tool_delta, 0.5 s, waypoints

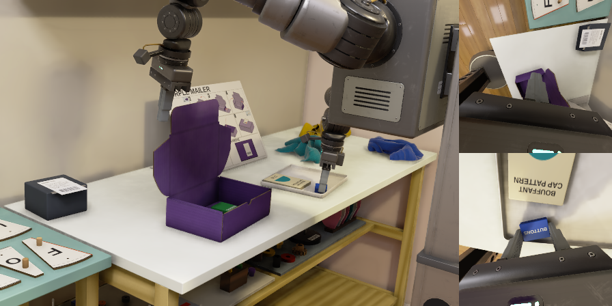R 324 568 1796, -10 99 1, 18 0 98, 51. L -128 277 1313, -14 99 9, -51 -15 85, 0. Camera 1390, 2 26 97, 100 -6 0

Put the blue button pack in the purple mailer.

R511495420500500501498 L500500500500500500501
